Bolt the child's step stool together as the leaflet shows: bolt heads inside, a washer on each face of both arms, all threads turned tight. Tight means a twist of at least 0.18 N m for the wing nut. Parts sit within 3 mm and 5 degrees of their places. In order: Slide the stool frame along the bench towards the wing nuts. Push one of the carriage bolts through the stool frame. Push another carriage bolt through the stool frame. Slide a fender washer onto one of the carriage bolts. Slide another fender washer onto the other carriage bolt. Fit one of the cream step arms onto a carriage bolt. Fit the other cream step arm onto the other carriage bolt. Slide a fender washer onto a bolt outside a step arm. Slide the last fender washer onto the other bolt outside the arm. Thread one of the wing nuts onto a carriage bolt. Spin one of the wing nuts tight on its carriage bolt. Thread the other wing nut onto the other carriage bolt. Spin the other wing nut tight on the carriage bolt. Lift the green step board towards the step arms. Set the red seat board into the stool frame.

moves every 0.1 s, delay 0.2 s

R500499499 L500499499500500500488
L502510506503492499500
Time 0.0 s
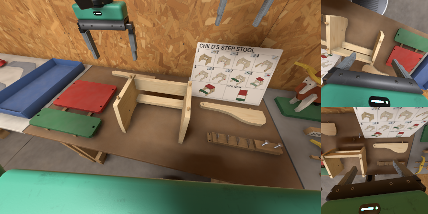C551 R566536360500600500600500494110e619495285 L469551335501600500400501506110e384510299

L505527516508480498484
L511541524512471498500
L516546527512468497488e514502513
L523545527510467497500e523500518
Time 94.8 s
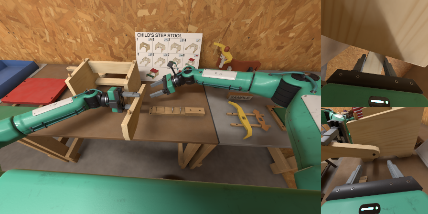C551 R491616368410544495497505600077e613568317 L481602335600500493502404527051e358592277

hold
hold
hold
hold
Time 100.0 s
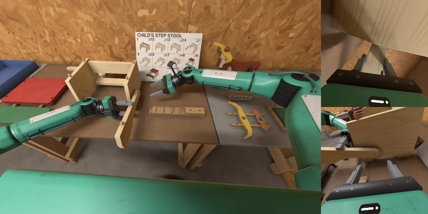C551 R491616368410544495497505600077e613568317 L471614334600499495500402518051e355594270

L498507498506500500500
L499507498504499500500
L500507499
hold
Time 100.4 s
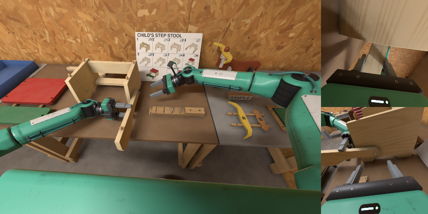C551 R491616368410544495497505600077e613568317 L470618334600499495500400508051e356596269

L500502499
hold
hold
hold
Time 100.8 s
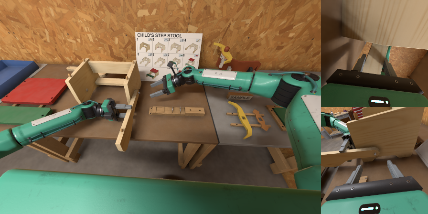C551 R491616368410544495497505600077e613568317 L470619334600499495500400507051e356597269

L500501499497500500510
L500501499497500500509
hold
hold
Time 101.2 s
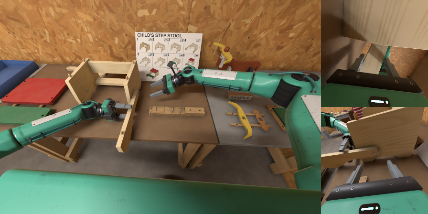C551 R491616368410544495497505600077e613568317 L470619334600499495499400508061e356597269

L502498498500500500513
hold
hold
hold
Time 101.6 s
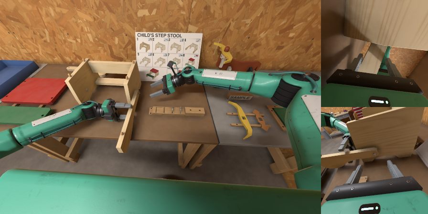C551 R491616368410544495497505600077e613568317 L470619334600499495499400509074e356597269

L500499499500500501513
hold
L501499499500500500500
hold
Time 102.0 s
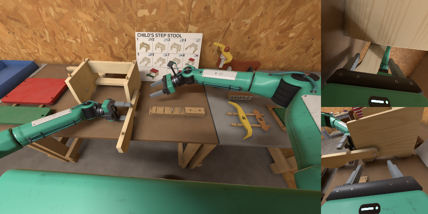C551 R491616368410544495497505600077e613568317 L470619334600500495500400509087e356596269

L501499499500500500511
hold
hold
hold
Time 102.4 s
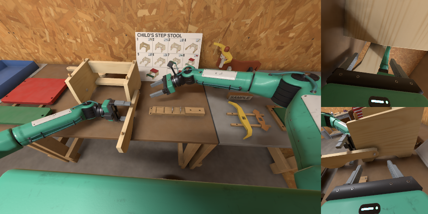C551 R491616368410544495497505600077e613568317 L470619334600499495500400509098e356596269

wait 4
L500500499
hold
hold
hold
R501480499 L489498500
R501460498 L478495501
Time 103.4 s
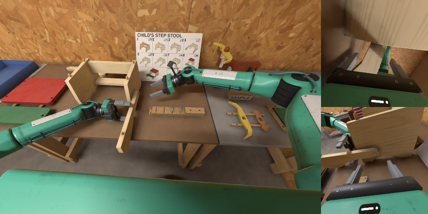C551 R491616368410544495497505600077e613568317 L470619334600499495500400509098e356596269

R501449498 L475480500
R501452498 L481463499
R501452499 L489450500
R502452499 L495446500e492475498
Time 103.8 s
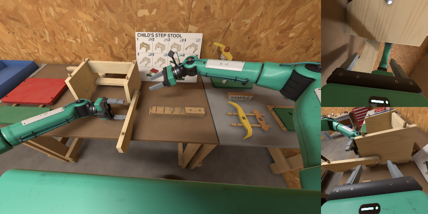C551 R491598368410544496497505600077e615557317 L461612334600499495500400509098e352590265

R501451499 L499443500
R501455499 L500442499
R501470499 L501441499
L501441499
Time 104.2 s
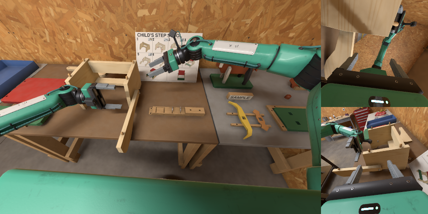C551 R491579368410544496498505600077e615545315 L459589335600500495500400509098e349580263

L502442499
R501500499 L501445499
L501464498
hold
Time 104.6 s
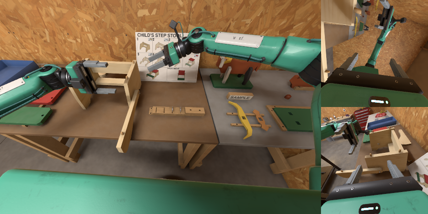C551 R491576368410544496497505600077e615544315 L459563334600500495500400509098e348574264

hold
hold
hold
L501499499
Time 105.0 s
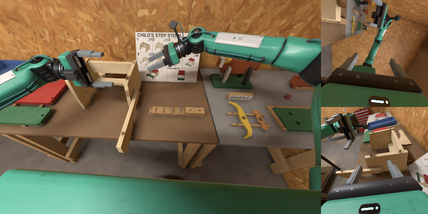C551 R491576368410544496498505600077e615544315 L459562334600499495500400509098e348573264

B500506497
B501516493
B502529489
B503540486
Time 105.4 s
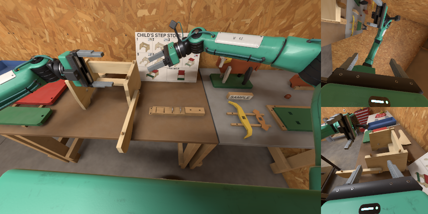C551 R491576368410543496497505600077e615544316 L459561335600500495500400509098e348573263

B504549482
B504556478
B505562476
B505567474
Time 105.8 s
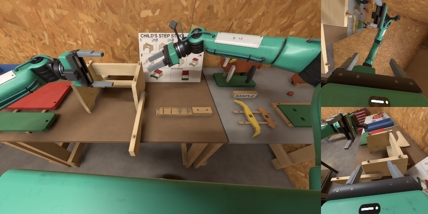C551 R491576368410544496497505600077e615544315 L459562335600499495500400509098e348573264

B506569474
B505568474
B505564476
B505559477
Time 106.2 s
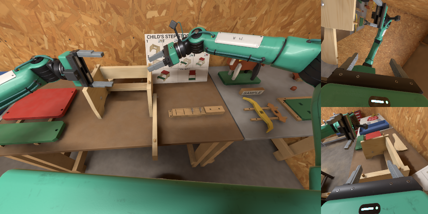C551 R491576368410544496497505600077e616544315 L459562335600499495499400509098e348573264

B504553480
B503544483
B502534487
B502523491
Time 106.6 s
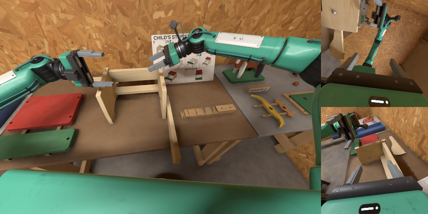C551 R492576368410544496498505600077e616544315 L460562334600499495499400509098e349573264

B501511496
hold
hold
hold
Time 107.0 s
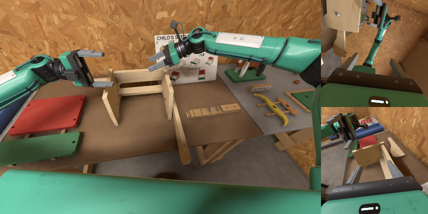C551 R492576368410544496498505600077e616544315 L460562334600499495500400509098e348573264

hold
hold
hold
hold
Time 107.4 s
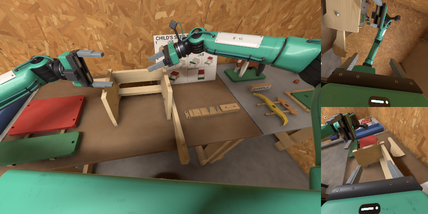C551 R491576368410544496497505600077e615544315 L459562335600499495499400509098e348573264

hold
hold
hold
L489506520495494510495
